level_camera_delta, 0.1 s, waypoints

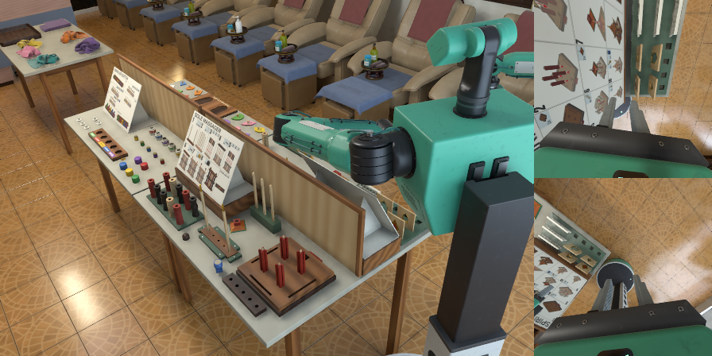R 723 853 1539, 0 100 0, 100 0 -6, 38. L 365 1054 1470, 0 100 -1, 89 0 45, 26. Base. Camera 2166, -4 57 82, 100 7 0

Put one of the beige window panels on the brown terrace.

R500500500 L555556518501491500500 B500500500
